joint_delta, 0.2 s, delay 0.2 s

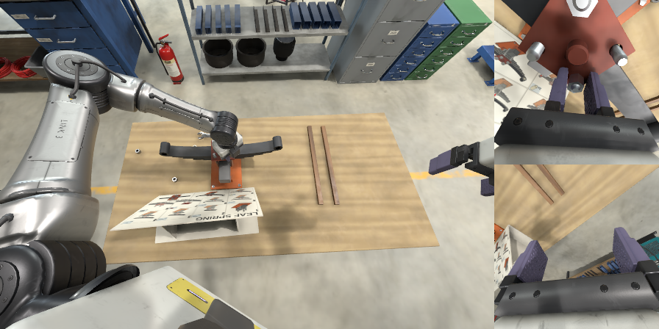R joints 115 54 -113 99 -76 86 -139, 530 -330 1237, 0 0 -100, 0 -100 0, 94. L joints 88 46 -117 114 76 -64 -41, 441 219 985, 0 0 -100, 93 -38 0, 26. Torso joints 474. Base. Camera 211 26 1598, 33 17 -93, 46 -89 0

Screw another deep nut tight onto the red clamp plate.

R502500501499502503499500 L484507526503496480999500 T497 B500500500
